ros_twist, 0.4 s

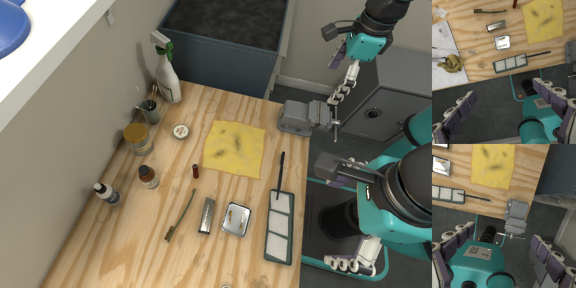R 444 -107 1076, 0 0 -100, 0 -100 0, 116. L 462 259 1120, 0 0 -100, 0 -100 0, 116. Camera 650 375 1498, 9 -47 -88, -97 -26 4

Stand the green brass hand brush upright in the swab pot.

right_twist: {linear: {x: 0.002, y: -0.001, z: -0.019}, angular: {x: 0.00, y: 0.00, z: 0.00}}
right_gripper: {position: 0.116}
left_twist: {linear: {x: 0.002, y: -0.001, z: -0.019}, angular: {x: 0.00, y: 0.00, z: 0.00}}
left_gripper: {position: 0.116}
